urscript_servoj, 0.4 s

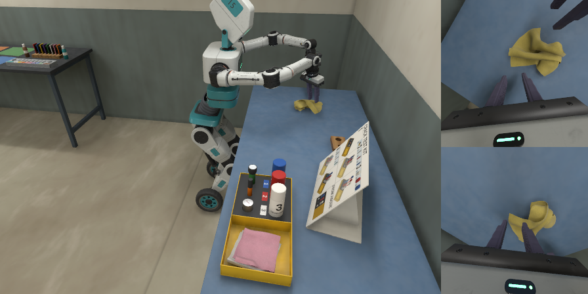R joints 99 22 -90 71 -85 82 8, 600 -81 97, 19 17 -97, -66 75 0, 42. L joints 102 26 -96 70 -78 79 -6, 604 118 98, 17 -20 -97, -76 -65 0, 42. Torso joints 281. Base. Camera 345 -1793 888, -15 81 -57, 98 17 -1
servoj([1.7275, 0.3819, -1.5626, 1.2380, -1.4921, 1.4245, 0.1471]) # right
rq_move(172) # right
servoj([1.7859, 0.4579, -1.6673, 1.2224, -1.3638, 1.3765, -0.0988]) # left
rq_move(172) # left
set_torso([0.281])
set_base([0.000, 0.000, 0.0000])

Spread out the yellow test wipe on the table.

servoj([1.7001, 0.2817, -1.5839, 1.0809, -1.4893, 1.4498, 0.1018]) # right
servoj([1.7719, 0.4512, -1.6669, 1.1580, -1.3558, 1.4022, -0.1967]) # left
set_base([0.000, 0.000, 0.0001])
